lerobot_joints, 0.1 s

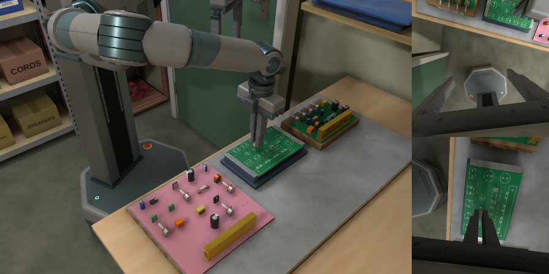R joints 110 28 -122 93 -72 68 -11, 650 -172 77, 0 0 -100, 92 -38 0, 8. L joints 109 17 -82 109 -68 96 -85, 472 -2 264, 0 0 -100, 0 -100 0, 128. Torso joints 597. Base. Camera 910 -940 753, -37 67 -64, 88 47 -2
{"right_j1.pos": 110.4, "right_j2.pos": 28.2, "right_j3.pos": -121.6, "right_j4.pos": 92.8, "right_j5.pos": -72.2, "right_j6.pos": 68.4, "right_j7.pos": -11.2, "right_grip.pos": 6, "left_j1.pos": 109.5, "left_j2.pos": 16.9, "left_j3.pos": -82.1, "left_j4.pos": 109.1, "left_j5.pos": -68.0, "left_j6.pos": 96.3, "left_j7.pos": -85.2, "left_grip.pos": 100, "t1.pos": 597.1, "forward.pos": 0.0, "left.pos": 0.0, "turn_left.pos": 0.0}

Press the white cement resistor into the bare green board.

{"right_j1.pos": 109.8, "right_j2.pos": 28.2, "right_j3.pos": -121.8, "right_j4.pos": 92.9, "right_j5.pos": -72.7, "right_j6.pos": 67.8, "right_j7.pos": -11.0, "right_grip.pos": 0, "left_j1.pos": 109.5, "left_j2.pos": 16.9, "left_j3.pos": -82.1, "left_j4.pos": 109.1, "left_j5.pos": -68.0, "left_j6.pos": 96.3, "left_j7.pos": -85.2, "left_grip.pos": 100, "t1.pos": 597.1, "forward.pos": -0.3, "left.pos": 0.0, "turn_left.pos": 0.0}
